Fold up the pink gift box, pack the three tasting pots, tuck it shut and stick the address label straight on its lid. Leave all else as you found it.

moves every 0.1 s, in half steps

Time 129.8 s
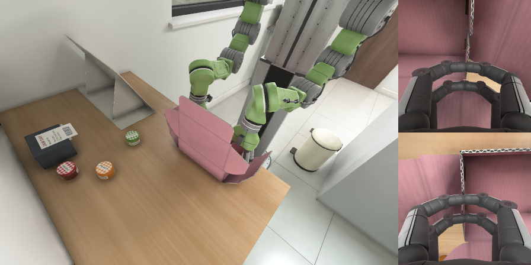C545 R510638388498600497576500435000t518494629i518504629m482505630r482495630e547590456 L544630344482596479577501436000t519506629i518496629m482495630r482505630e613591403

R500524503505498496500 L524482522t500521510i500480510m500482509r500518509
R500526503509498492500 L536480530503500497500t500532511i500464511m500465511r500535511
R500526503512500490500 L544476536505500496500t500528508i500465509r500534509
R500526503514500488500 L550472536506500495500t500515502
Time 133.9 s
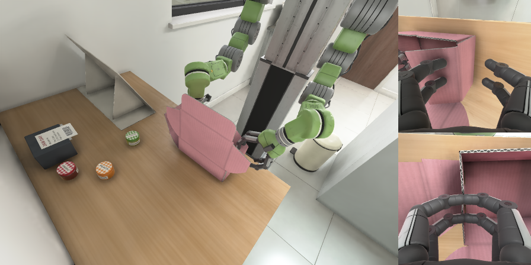C545 R510638388504600504577500436000t518494628i518504629m482505630r482495630e545586452 L560632357457587523565548440060t519540642i518464640m482460641r482540641e628594405

L453530537t500500499i500496500m500500499r500499499
L467530529t500495494i500503493m500505493r500495493
L483528514497500497500t500495492i500505493
L495532504495500494500t500496494i500499501m500504493r500496493
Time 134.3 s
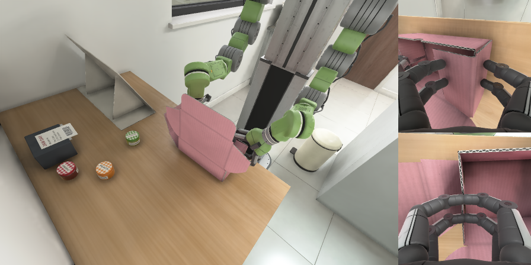C545 R510638389504600504577500436000t518494628i518504629m482505630r482495630e545586452 L553638363456587524564549441057t519536636i518463635m482465636r482535636e627600407

L499538498492498491500t500498497i500498505m500504495r500495495
L497540500489498491500t500502504m500504496r500501501
L496536498487498488500t500504506m500505498
L497532497487498485500t500497502i500510498m500505499r500494498
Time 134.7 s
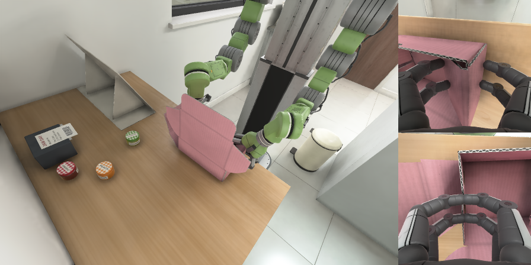C545 R510638389504600505577500436000t518494628i518504629m482505630r482495630e544586452 L553645363462591517568540439061t519537638i518460640m482469631r482535634e626601409

L497526497487500485500
L500520497487500488500t500494497i500509496m500504498r500492495
L502514496488498489500t500496496i500506495m500505498r500494497
L502512496492498491500t500497496i500506495m500505498r500495498
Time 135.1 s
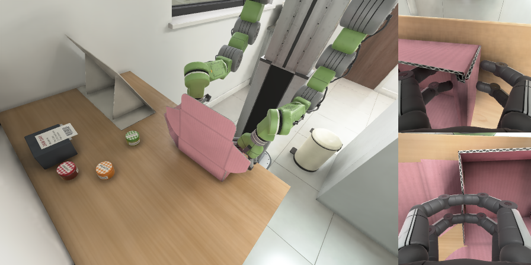C545 R510638389504600505577500436000t518494628i518504629m482505630r482495630e545586452 L554650362471595509572528436045t519531635i518470636m482474629r482527629e626602410

L502510496493500492500t500497497i500506496m500505499r500495499
L502510496493500492500t500497497i500506496m500505499r500494499
L502510496495500491500t500495495i500507494m500507498r500493498
L502510496495500491500t500492496i500510494m500511498r500489498
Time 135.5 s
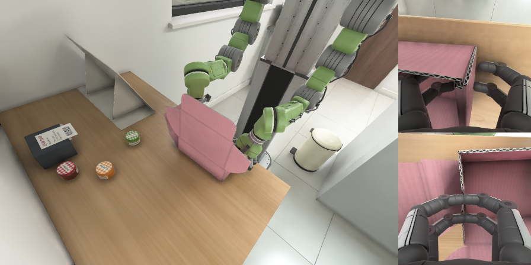C545 R510638389504600505577500436000t518494628i518504629m482505630r482495630e544586452 L555651361476597504573521435035t519526630i518476630m482479628r482521628e625601410

L500510494493500492500t500493497i500509496m500510498r500490498
L502508496493500492500t500495499i500507498m500510498r500490498
L503510495493500492500t500497500i500508498r500490497
L505512493495500491500t500498500i500508497m500510497r500489496
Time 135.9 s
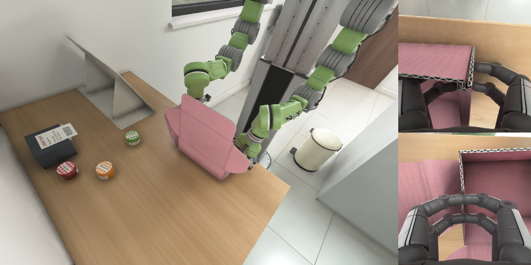C545 R510638389504600505577500436000t518494628i518504629m482505630r482495630e544586452 L555651361480598500574515435024t519520628i518479628m482481628r482519629e624601411

L508512491495500491500t500498499i500509497m500511497r500488495
L507514489495500491500t500497498i500510496m500512496r500488494
R503524503 L507514489i500511496m500513496r500487493
L509514489495500494500i500511496r500486493
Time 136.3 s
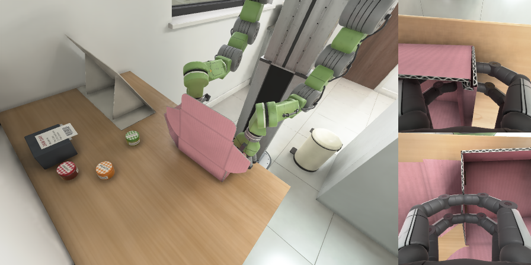C545 R510638389504600504577500436000t518494628i518504629m482505630r482495630e544586452 L556651360485599496575509435024t519519628i518479628m482481627r482519629e623601411

L509514489493500492500t500496498i500512495m500514495
L508516491495500491500i500513495m500515495r500485492
L508516491498500494500t500495498m500516495r500484491
Li500514495m500516495
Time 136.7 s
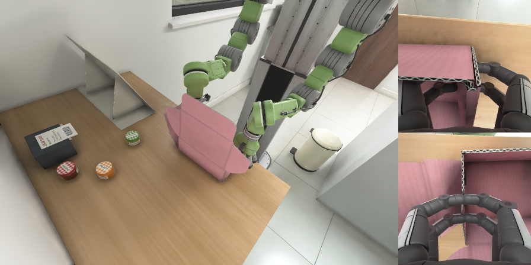C545 R510638389504600504577500436000t518494628i518504629m482505630r482495630e544586452 L556652360489599493576504435021t519518628i518481627m482482626r482517629e622601411

L506514492t500495497m500515495r500484490
Le503516500
Lm500512496r500485491
hold
